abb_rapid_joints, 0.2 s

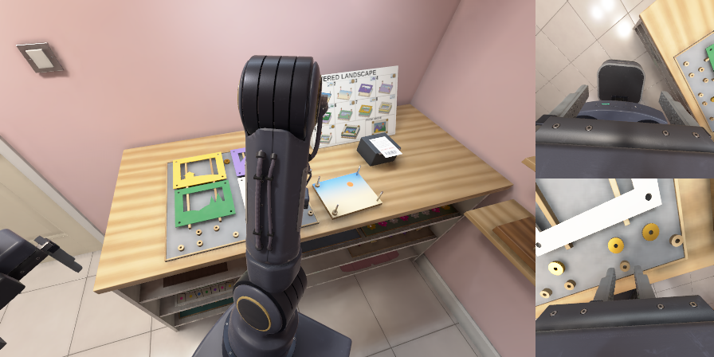R joints 7 8 -72 128 6 30 -17, 129 -477 48, 0 0 -100, -90 -43 0, 28. L joints -47 25 -5 86 -13 83 45, 377 -12 292, 0 0 -100, 0 -100 0, 110. Torso joints 479. Base. Head -64 48. Camera 5 -73 691, 29 -61 -74, -90 -43 0
T_ROB_R: MoveAbsJ [7.0,7.8,-71.5,128.1,6.1,29.7,-17.0], vmax, fine, tool0;
T_ROB_R: g_MoveTo 28.3;
T_ROB_L: MoveAbsJ [-46.8,25.0,-5.0,85.9,-12.7,83.0,45.2], vmax, fine, tool0;
T_ROB_L: g_MoveTo 110.0;
Set_torso [478.8];
Set_base [0.0,0.0,0.0];
Set_head [-64.5,47.7];

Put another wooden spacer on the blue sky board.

T_ROB_R: MoveAbsJ [8.3,8.3,-70.4,128.1,7.2,29.3,-18.0], vmax, fine, tool0;
T_ROB_L: MoveAbsJ [-46.8,25.1,-5.0,85.9,-12.7,83.0,45.1], vmax, fine, tool0;
Set_head [-64.3,47.8];
